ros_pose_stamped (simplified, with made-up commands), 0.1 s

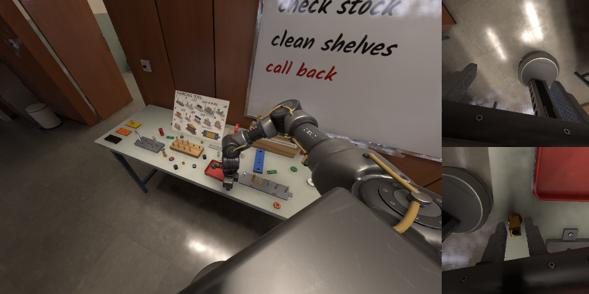R 456 -262 35, 0 0 -100, 78 -62 0, 27. L 467 430 470, 0 0 -100, 0 -100 0, 110. Base. Head -28 46. Camera 122 -37 749, 61 -33 -72, -47 -88 0
right_pose: {position: {x: 0.4561, y: -0.2621, z: 0.0353}, orientation: {x: 0.901, y: 0.434, z: 0.000, w: 0.002}}
right_gripper: {position: 0.0274}
left_pose: {position: {x: 0.4665, y: 0.4296, z: 0.4702}, orientation: {x: 1.000, y: 0.000, z: 0.000, w: 0.000}}
left_gripper: {position: 0.1100}
base: {forward: 0.0000, left: 0.0000, turn_left: 0.000}
head: {pan: -0.487, tilt: 0.801}

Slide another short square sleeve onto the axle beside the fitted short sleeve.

right_pose: {position: {x: 0.4557, y: -0.2626, z: 0.0327}, orientation: {x: 0.901, y: 0.434, z: 0.001, w: 0.002}}
left_pose: {position: {x: 0.4661, y: 0.4291, z: 0.4705}, orientation: {x: 1.000, y: 0.000, z: 0.000, w: 0.000}}
base: {forward: 0.0001, left: 0.0000, turn_left: 0.000}
